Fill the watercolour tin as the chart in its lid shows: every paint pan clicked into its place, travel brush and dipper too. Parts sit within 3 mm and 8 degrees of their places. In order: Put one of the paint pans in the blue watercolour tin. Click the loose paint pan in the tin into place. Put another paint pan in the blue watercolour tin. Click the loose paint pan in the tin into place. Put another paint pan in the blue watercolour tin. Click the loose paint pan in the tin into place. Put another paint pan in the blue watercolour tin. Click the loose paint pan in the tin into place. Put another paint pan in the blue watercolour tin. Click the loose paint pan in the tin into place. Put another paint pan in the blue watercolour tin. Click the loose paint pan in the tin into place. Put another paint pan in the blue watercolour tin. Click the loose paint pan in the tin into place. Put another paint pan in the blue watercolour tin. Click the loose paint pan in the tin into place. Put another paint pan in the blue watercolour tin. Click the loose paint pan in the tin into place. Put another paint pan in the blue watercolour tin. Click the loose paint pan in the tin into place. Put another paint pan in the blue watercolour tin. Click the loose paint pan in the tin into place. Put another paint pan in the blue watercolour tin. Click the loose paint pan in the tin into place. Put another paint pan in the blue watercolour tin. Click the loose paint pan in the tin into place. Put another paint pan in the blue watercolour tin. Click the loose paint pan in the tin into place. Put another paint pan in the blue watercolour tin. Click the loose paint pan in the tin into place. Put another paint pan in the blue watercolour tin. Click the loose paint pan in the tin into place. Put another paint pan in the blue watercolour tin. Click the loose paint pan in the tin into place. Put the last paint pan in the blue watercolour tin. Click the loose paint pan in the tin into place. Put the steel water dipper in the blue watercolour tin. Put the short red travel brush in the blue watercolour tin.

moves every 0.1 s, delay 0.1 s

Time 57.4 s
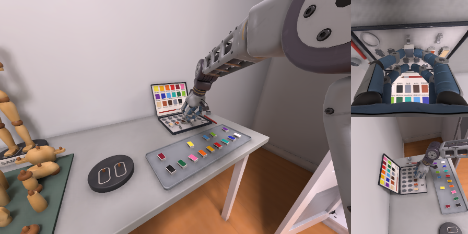C523 R517558400480591537412500452015t518485646i518516646m482511644r482491644e544488286 E518524

R498500517t500505498i500492497m500500501
R499500507m500501500
Rt500506498m500499499r500501500
Rt500507498i499491497m500498499
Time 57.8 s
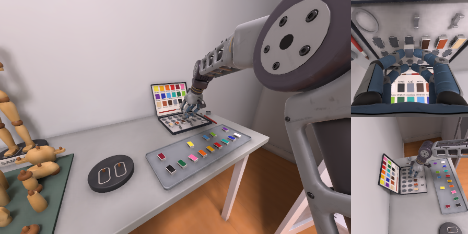C523 R516559406480591537413500451015t518484646i518515646m482511644r482491644e543490290 E518524

R500500500500499500500t500508497i499490496m500497499r500503499
hold
Rt500507498i499490497m500499500
R500501499t500506498i499491497m500501500r500499500
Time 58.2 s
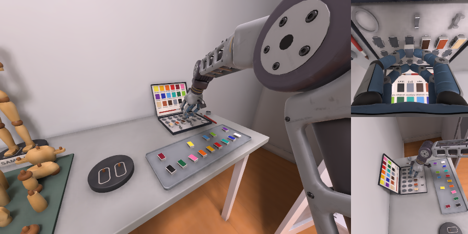C523 R516559406479591537413500450015t518485646i518515646m482508643r482493643e543490290 E518524

R500507499m500501501r500499501
R500513499t500505498i499492498m500502501r500498501
R500514500i499493498m500502501r500498501
R500510500t500504498i499495498
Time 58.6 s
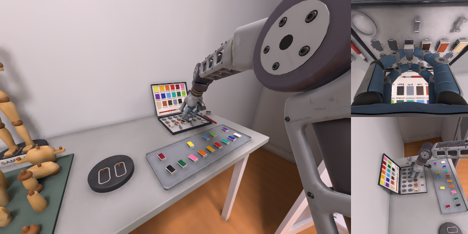C523 R516563406479591537413500451015t518485646i518516647m482510644r482491644e543490290 E518524

R500507500t500501500i500498499m500499500r500501500
R500505500t500499500i500500499m500499500r500501500
Rm500500499r500500499
Rt500499500i500501500m500501500r500499500
